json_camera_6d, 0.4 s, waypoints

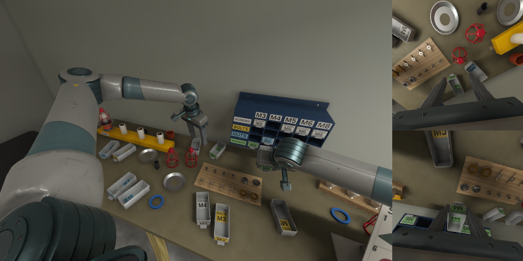R 301 154 667, 16 35 92, -96 -15 23, 51. L 15 44 782, 18 71 68, -70 -40 60, 68. Base. Head 38 34. Camera 630, 0 -83 -56
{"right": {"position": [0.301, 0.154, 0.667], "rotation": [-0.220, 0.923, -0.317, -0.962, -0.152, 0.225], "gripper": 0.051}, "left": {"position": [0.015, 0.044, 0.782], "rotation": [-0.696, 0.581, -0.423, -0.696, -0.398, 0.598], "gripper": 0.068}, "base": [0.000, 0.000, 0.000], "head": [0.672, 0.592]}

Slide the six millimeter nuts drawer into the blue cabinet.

{"right": {"position": [0.300, 0.154, 0.667], "rotation": [-0.219, 0.923, -0.317, -0.963, -0.151, 0.225], "gripper": 0.040}, "left": {"position": [-0.006, 0.064, 0.858], "rotation": [-0.200, 0.667, -0.717, -0.979, -0.112, 0.170], "gripper": 0.068}, "base": [0.000, 0.000, 0.000], "head": [0.672, 0.592]}
